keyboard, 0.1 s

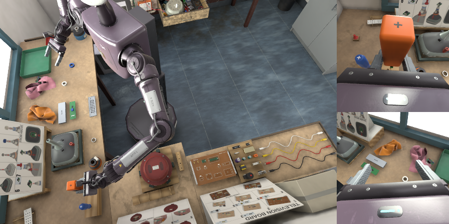R -795 951 830, -54 57 -61, -75 0 67, 110. L -491 1021 59, -82 56 -12, -15 0 99, 42. Base. Camera 1255, -3 91 42, 100 3 0

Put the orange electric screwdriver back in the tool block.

R> d1 L> d1 x10
